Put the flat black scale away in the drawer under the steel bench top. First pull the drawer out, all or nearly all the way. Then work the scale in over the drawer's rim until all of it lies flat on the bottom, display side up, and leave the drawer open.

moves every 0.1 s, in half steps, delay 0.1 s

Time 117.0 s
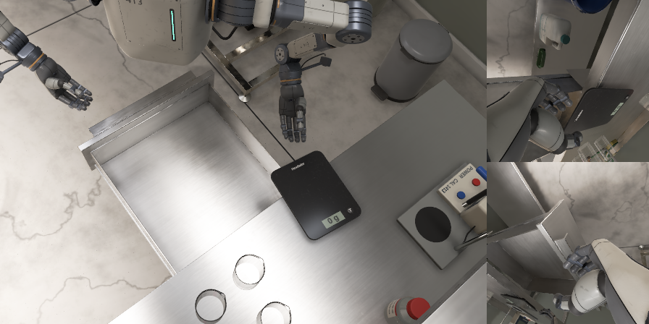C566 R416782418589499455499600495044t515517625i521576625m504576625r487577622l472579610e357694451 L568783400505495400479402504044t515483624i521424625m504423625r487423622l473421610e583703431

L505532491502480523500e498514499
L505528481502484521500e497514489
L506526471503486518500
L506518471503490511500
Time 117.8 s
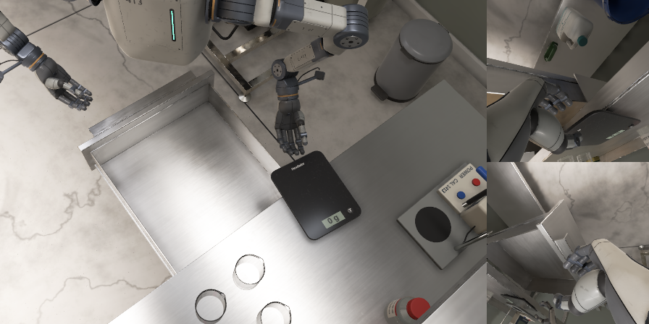C566 R416782418589499455499600495044t515517625i521576625m504576625r487577622l472579610e357694451 L570792395524500403500400501044t515483624i521424625m504423625r487423622l473421610e582707431

L510504455t500499500r500502500l500502500
L511502447500502500500t500494500i500503500m500502500
L511500453t500497500m500503500r500503500l500503500
L512500458t500492499i500505500
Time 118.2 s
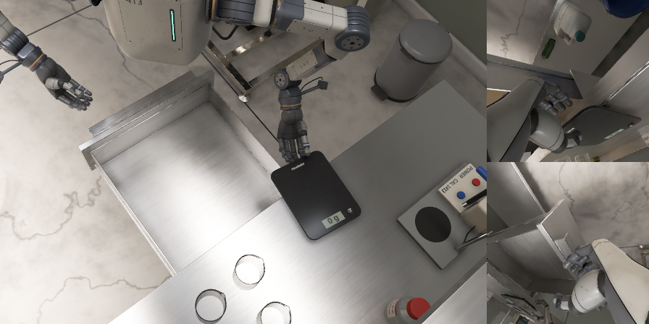C566 R416782418589499455499600495044t515517625i521576625m504576625r487577622l472579610e357694451 L572792386523499403500400501040t515480624i521425625m504424625r487425622l473423610e582706429

L509500461t500499500i500502500m500503500r500502500
L507500469t500496500i500502500m500501500
L507500475t500502501i500499500m500501500
L504500485t500502500
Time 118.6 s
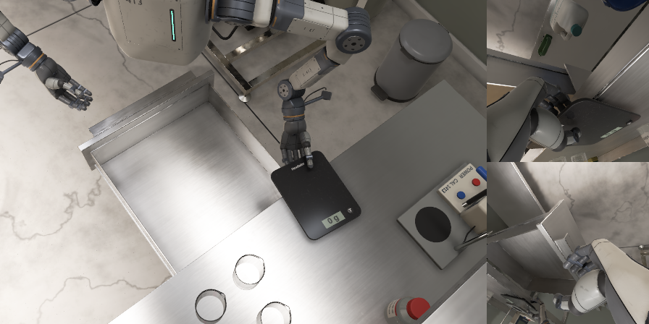C566 R416782418589499455499600495044t515517625i521576625m504576625r487577622l472579610e357694451 L574792378523500403500400500033t515476624i521428625m504427625r487427622l473425610e582705427

Li500499500
hold
Lt500495500i500505500m500505500r500505500l500503500
Lt500496500
Lt500496500i500505500m500505500r500505500l500504500
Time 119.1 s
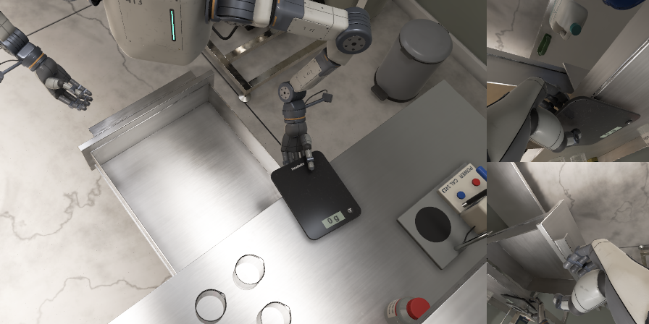C566 R416782418589499455499600495044t515517625i521576625m504576625r487577622l472579610e357694451 L574792377523500403500400500034t515478624i521428625m504429625r487428622l473425610e582705427

Lt500496500i500505500m500505500r500506500l499504500
Li500505500m500505500r500505500l499504500
Lt500496500i500505500m500505500r500506500l500505500
Lt500496500i500505500m500505500r500506500l500505500
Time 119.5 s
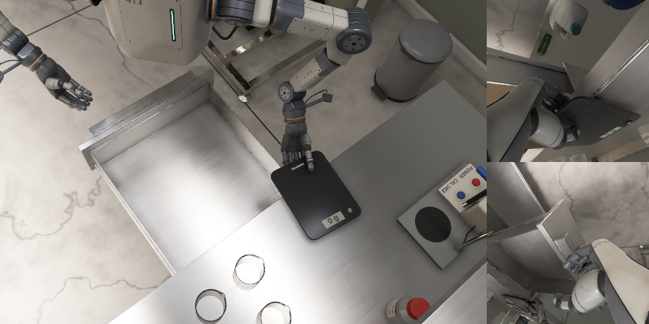C566 R416782418589499455499600495044t515517625i521576625m504576625r487577622l472579610e357694451 L574792377523500403500400500022t515472624i521435625m504436625r487436622l472430610e582705427

Lt500496500i500505500m500505500r500506500l500506500
Lt500496500i500506500m500505500r500506500l500506500
Lt500501500i500506500m500505500r500503500l500506500
Li500506500m500506500r500500499l500506500
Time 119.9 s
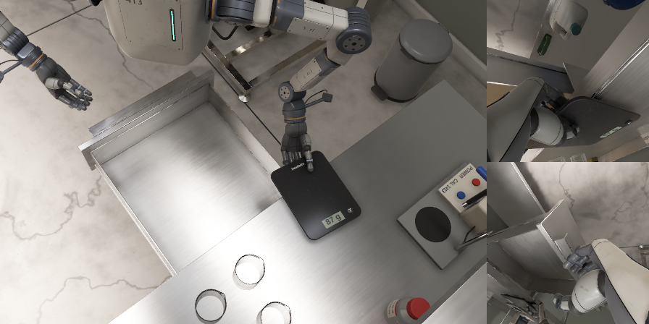C566 R416782418589499455499600495044t515517625i521576625m504576625r487577622l472579610e357694451 L574792377523500403500400500013t515469625i521440626m504441626r487442622l472437610e582705427

Li500507500m500500499l500506500
Lt500491498i500504498m500502498r501502499l500507500
Lt502476492i500510495m500506497
Lt504464484i499517491m500510496r501504499l501503499
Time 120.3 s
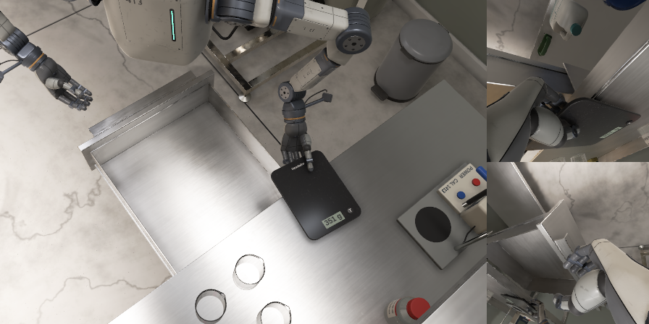C566 R416782418589499455499600495044t515517625i521576625m504576625r487577622l472579610e357694451 L574792377523500403500400500011t515471625i521445627m504443625r487442621l472444610e582705427

Lt505462482i499519491m501510496r500504498l502505498
L500498500m501510495
L499490502494500498500m501511495l502504499
L497482503486500498500i502520491
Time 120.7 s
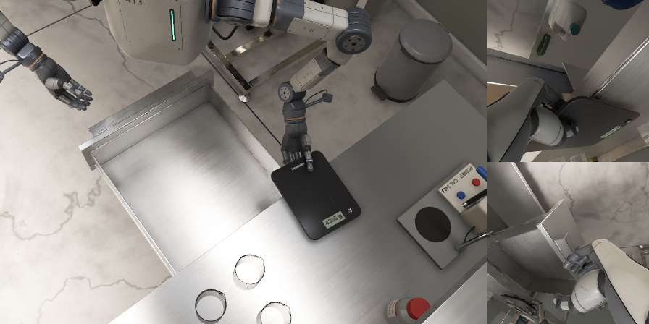C566 R416782418589499455499600495044t515517625i521576625m504576625r487577622l472579610e357694451 L574792377523499403499400500008t515468624i517445625m504445625r487444621l471445610e582705427

L494476507484500498500l503503499
L494474507484500498500
L496474507486500498500i498519491m501510495r500501500l500501500
L496474505486500498500
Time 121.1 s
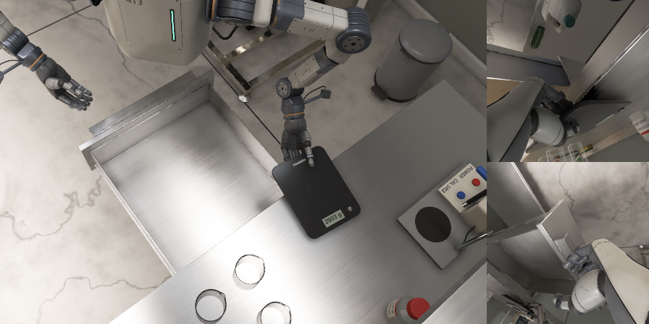C566 R416782418589499455499600496044t515517625i521576625m504576625r487577622l472579610e357694451 L574787378523489403497401510008t517468624i523445625m504445625r488445620l473448609e582706428

L497480503488500497500
Lt502463482i501521490r501502500l500501499
hold
hold
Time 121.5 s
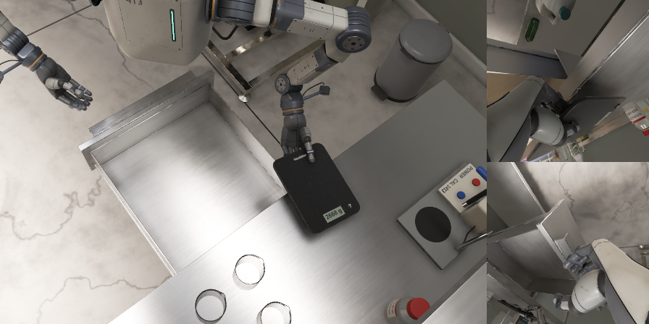C566 R416782418589499455499600496044t515517625i521576625m504576625r487577622l472579610e357694451 L573783379523483404496401516008t517467624i518444625m504445624r488446620l473449609e582706428

L481498501
L459498505t501463482i499520491m500509496r500503499
L433498509498506499500
L416498512498514499500e494530515
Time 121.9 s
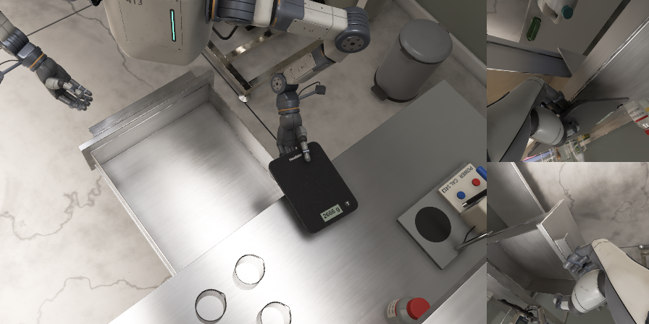C566 R416782418589499455499600496044t515517625i521576625m504576625r487577622l472579610e357694451 L569783379523483404496401516008t517468624i521444625m504445625r488446621l473449608e582708429

L408498512500518500500
L408498512500518500500
L407498514500518500500
L405496513500518500500
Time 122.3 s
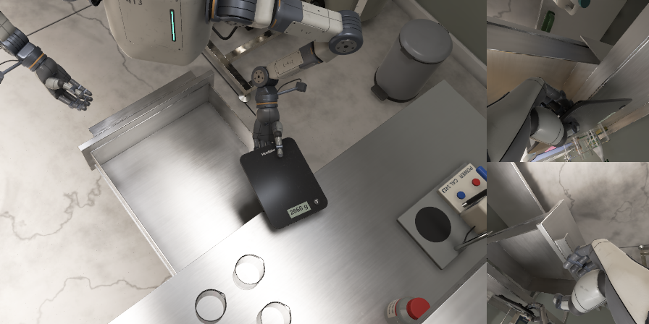C566 R416782418589499455499600496044t515517625i521576625m504576625r487577622l472579610e357694451 L549784382512485402498401515008t517468624i524445625m504445625r488446621l473449608e580715433

L407498514501516498500
L408498512500516500500
L408498512500518500500t500463482r500504498l501500500
L409500512500518500500
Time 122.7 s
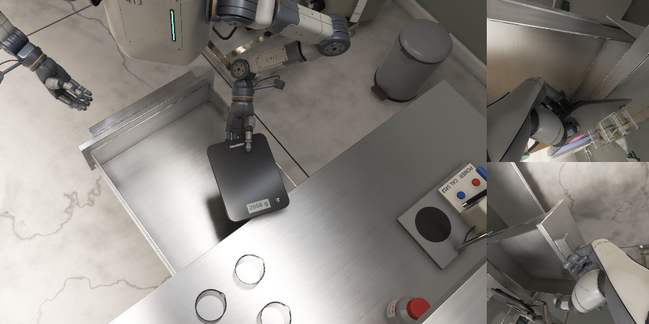C566 R416782418589499455499600496044t515517625i521576625m504576625r487577622l472579610e357694451 L525784386498487401500401513008t517468624i524445625m504445625r488446621l473449608e574727440

L420510511502518501500
L436524507502516501500
L453542504504510499500
L471554498509504498500
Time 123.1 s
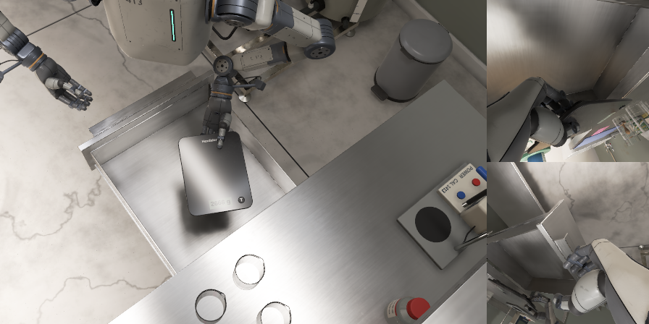C566 R416782418589499455499600496044t515517625i521576625m504576625r487577622l472579610e357694451 L509787388487490401501401510008t517468624i524445625m504445625r488446621l474448608e569734442

L488570497511502499500
L499580496511500499500
L505582495511500499500
L504580493511500499500
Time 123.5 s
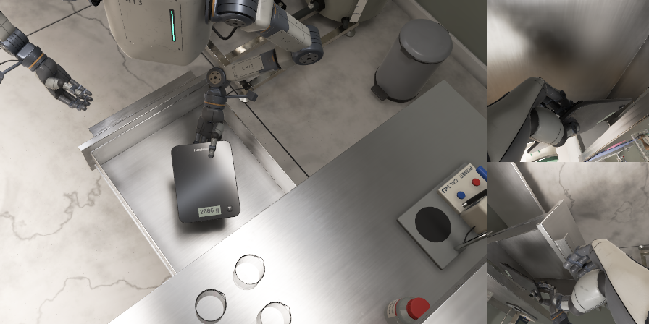C566 R416782418589499455499600496044t515517625i521576625m504576625r487577622l472579610e357694451 L506802387485498401500400502008t517468624i524445625m504445625r488446621l474448609e563741442

L504560495513500499500
L501540498515500498500
L500530500515500498500
L500528500515500498500t499463482r501505498l501501500
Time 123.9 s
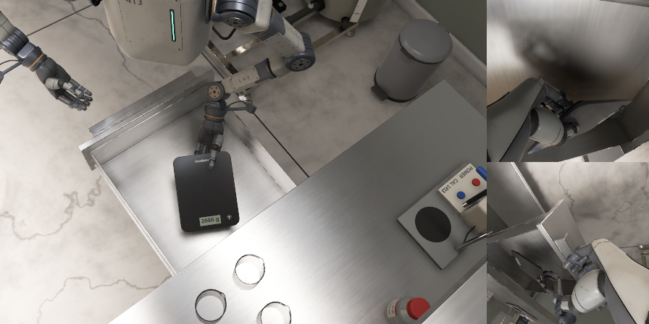C566 R416782418589499455499600496044t515517625i521576625m504576625r487577622l472579610e357694451 L507817386485508401498400492008t517468624i524445625m504445625r488446621l474448609e559745440

L500526500515500498500
L500526500517500498500t498472489i496516493m501507497r501504498
L501516498519502497500t499490497i498505498m500503499r500501499l500500499
L501506498522502496500t500501500i501499500m500499500r500499500l499499500e505496497
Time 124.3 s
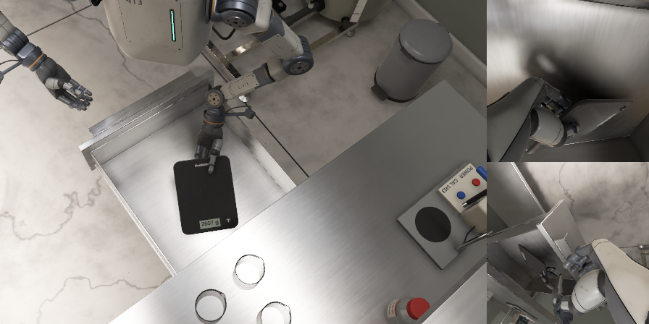C566 R416782418589499455499600496044t515517625i521576625m504576625r487577622l472579610e357694451 L507824386486521403497402479008t517468624i523445625m504445625r488446621l474449609e558746438

L501502498521500498500t500504500i501497500m500497500r499496500l499496500
L500502500521500498500t500505500i502496500m500495500r500495500l500496500e506496493
L501500498522500496500t499515499i500485499m500484500r500486500l500477500
L501502496524500496500t498519500i500477499m500480500r500475501l501467499e504498487
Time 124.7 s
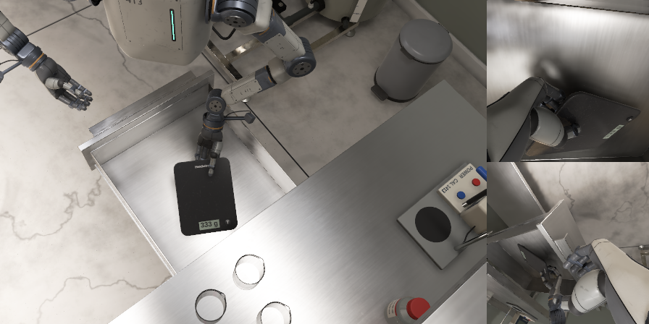C566 R416782418589499455499600495044t515517625i521576625m504576625r487577622l472579610e357694451 L507825386486537408494407463015t517471624i524441626m504442625r487443621l473444609e559745436

L501502496523500498500t498515500i499475498m500485500r499478501l502469497e500500492
L501502498519500497500t499507500i496479497m500488499r500485500l501487498
L500500500513500497500i495487497m500492499r500495500l499500500
Li495494498m500494499r500499500l499502501
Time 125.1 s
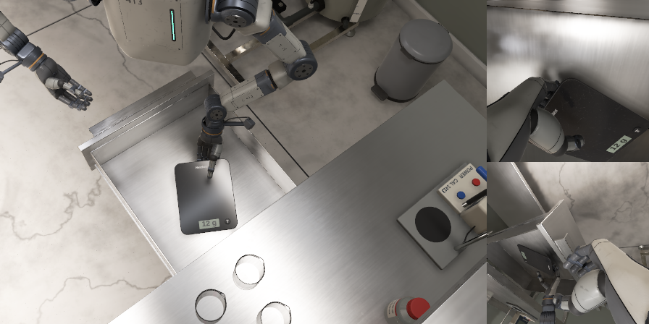C566 R416782418589499455499600495044t515517625i521576625m504576625r487577622l472579610e357694451 L507826386488552416492415448058t515489624i523412624m504420626r487417622l474411607e559745433

Li497500500r500502500l499503501
Li501507502l499502501
L500500500i502510503m500502500r501503500l499503501
L500504500i501510502m500503500r501503499
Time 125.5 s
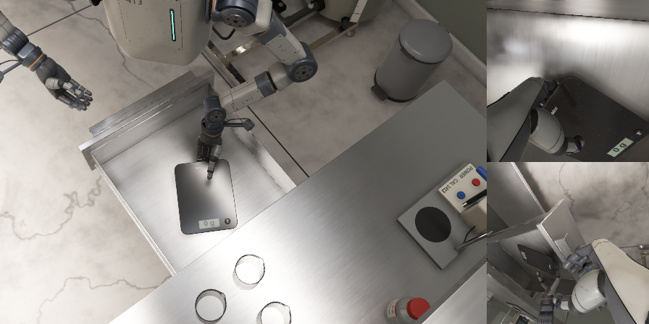C566 R416782418589499455499600495044t515517625i521576625m504576625r487577622l472579610e357694451 L507827386488555417492416446062t515489624i519409623m504414625r487416622l472414609e560745433

L498508499i501509502m500503501r500503499l500501500
L499510498i501508501r500501500
L499510498r500499500l500499500
L500512500i501505500m500499500
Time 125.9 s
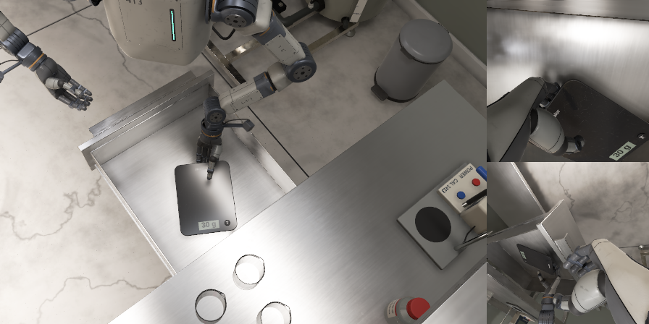C566 R416782418589499455499600495044t515517625i521576625m504576625r487577622l472579610e357694451 L507828386488554417492416446056t515489624i521418626m504419625r488418621l472416609e559746433

L500498500r500499500
Lm500494500
L501498498m500495500
Li500501500m500496500
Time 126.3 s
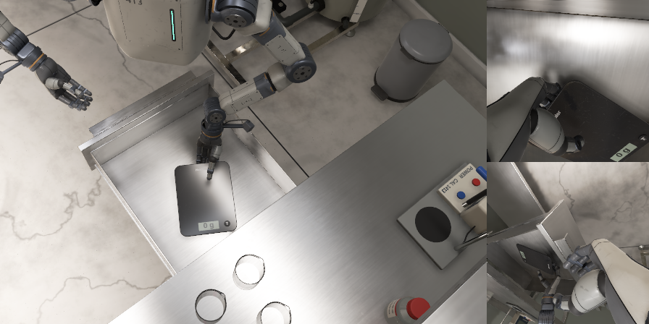C566 R416782418589499455499600496044t515517625i521576625m504576625r487577622l472579610e357694451 L507828386488555417492416446054t515489624i522420626m504419625r488417621l472415609e559746432

hold
Lm500496501
L501502502i499501500m500496501
L503500511m500496501
L503500519
L504500524i500501500m500495500
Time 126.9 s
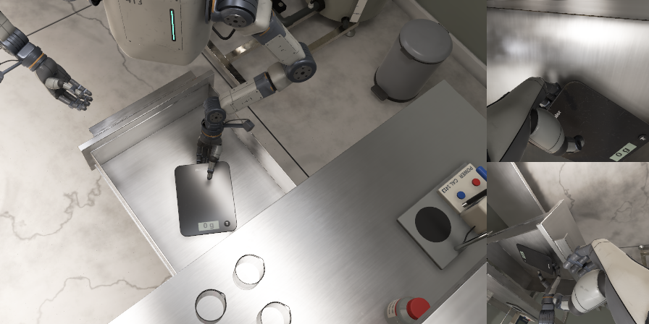C566 R416782418589499455499600495044t515517625i521576625m504576625r487577622l472579610e357694451 L507828387488554417492416446055t515489624i521419625m504418625r488417621l472415609e559745433

L503500526i500501500
L505500528
L504500530i500501500
L505498535
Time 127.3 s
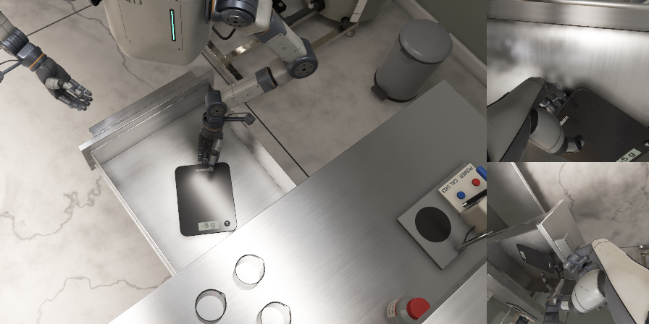C566 R416782418589499455499600495044t515517625i521576625m504576625r487577622l472579610e357694451 L508828392488555417492416446056t515489624i521417626m504418625r488417621l472415609e560744435

L505492541498500501500t500507500i500494500m500488500r500493500l500493499
L506470537491500502500t500517500i500483500m501477499r500486500l500486496
L506446531483500502500m501477498r500486500
L504424524474500503500m500493499r500490500l500493497e524464542
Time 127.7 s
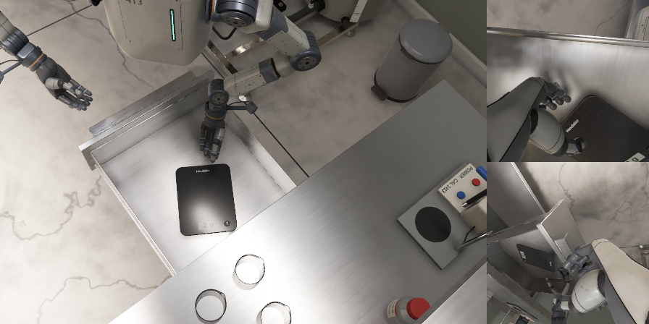C566 R416782418589499455499600495044t515517625i521576625m504576625r487577622l472579610e357694451 L509825400487552416492415448073t515496625i521410626m504405626r488410622l472407608e563741440

L503408518465498505500m499504500
L504398509461498506500
L501398504464500504500
L501402502470500504500
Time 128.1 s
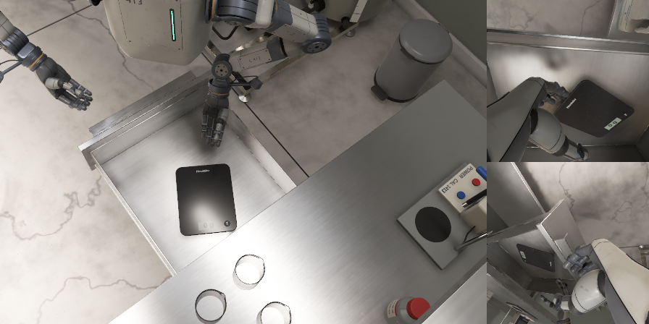C566 R416782418589499455499600495044t515517625i521576625m504576625r487577622l472579610e357694451 L510802404485528405496404472091t515506624i521401626m504400625r488400622l472400605e570731449

L502418501476498504500
L501452498485498502500
L499484498
hold
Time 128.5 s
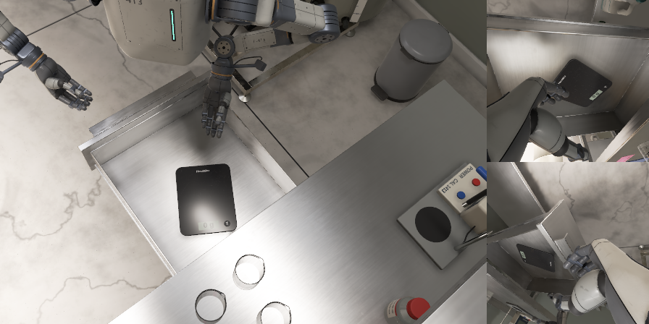C566 R416782418589499455499600495044t515517625i521576625m504576625r487577622l472579610e357694451 L510787404485514402498401486090t515506624i521401626m504400625r488400622l472400605e572727449

hold
hold
hold
hold
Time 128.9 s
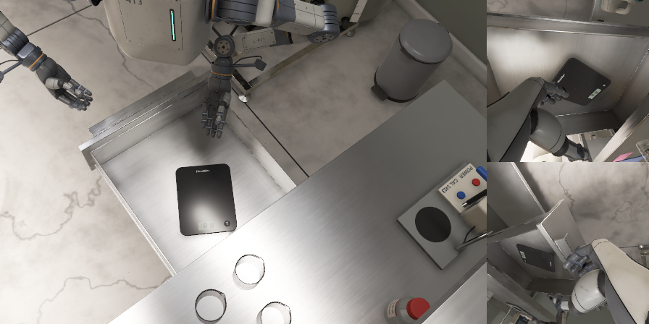C566 R416782418589499455499600495044t515517625i521576625m504576625r487577622l472579610e357694451 L510787404485514402498401486090t515506624i521401626m504400625r488400622l472400605e572727450

hold
hold
hold
hold
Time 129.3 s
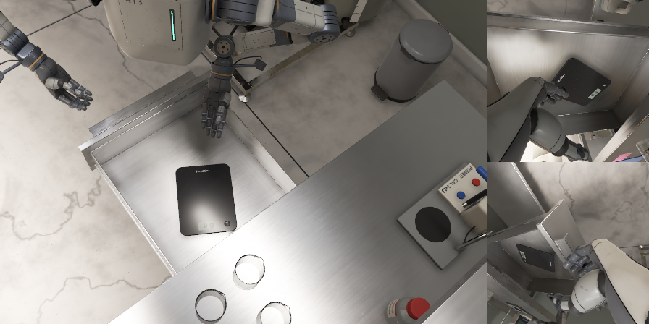C566 R416782418589499455499600495044t515517625i521576625m504576625r487577622l472579610e357694451 L510787404485514402498401486090t515506624i521401626m504400625r488400622l472400605e572727450

hold
hold
hold
hold
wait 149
done
